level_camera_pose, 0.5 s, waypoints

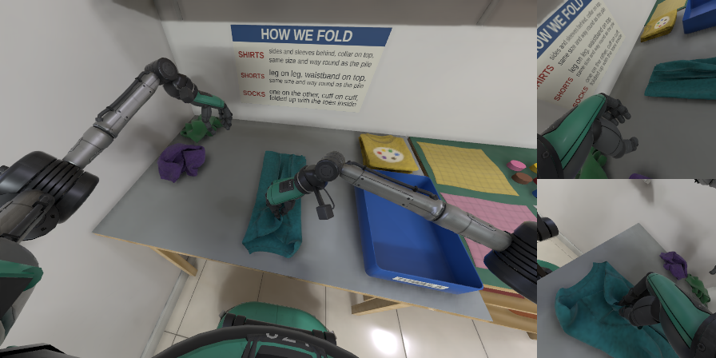R 24 473 269, 0 100 2, -100 0 7, 0, tips 14 39 125, 21 50 125, 2 48 126, -13 47 122, -28 49 110. L -175 356 536, 0 100 0, -81 0 -59, 36, tips 15 -21 124, 21 -72 125, 4 -73 125, -12 -73 121, -27 -75 109. Base. Head 9 43. Camera 522, -1 76 65, 100 2 0
R506618317500600502400500507000t500500500i500500500m500500500r500500500l500500500 L456589384500600500419500441036t500500500i500500500m500500500r500500500l500500500 B500500500 E500500

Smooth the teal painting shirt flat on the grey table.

R506624317500600502400500507000t505535483i498480491m503490495 L456589384500600500419500441037r499500500 E499500
